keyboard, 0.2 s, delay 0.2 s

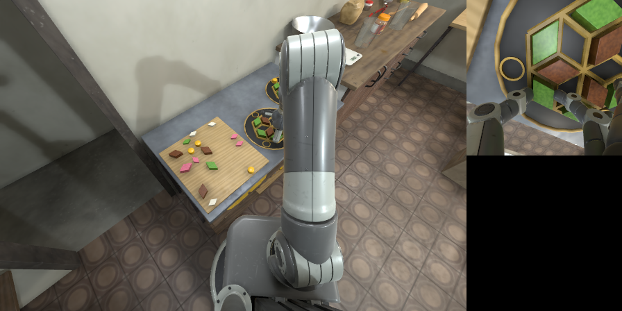R 226 748 600, 1 100 5, 33 -5 94, 31, tips 0 -30 176, 30 114 166, 0 25 178, -30 113 165. Camera 784, 0 84 54, 100 0 0

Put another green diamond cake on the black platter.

> r2 z7 thumb 0 -3 0 middle 0 3 0
